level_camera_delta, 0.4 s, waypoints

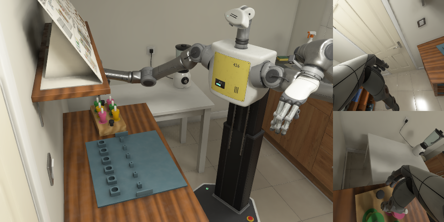R -425 894 1810, -10 97 -22, 38 24 89, 52, tips 13 17 134, 26 85 135, 7 86 135, -11 43 70. L 385 474 786, 0 100 0, 73 0 68, 104, tips 9 10 133, 25 -112 135, 7 -113 135, -11 -113 131. Base. Camera 1901, 1 49 87, 100 -2 0

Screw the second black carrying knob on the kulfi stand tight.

R503467493505476503516t498491500i500508500m500508500r500500500 L500500500500500500500 B500500500
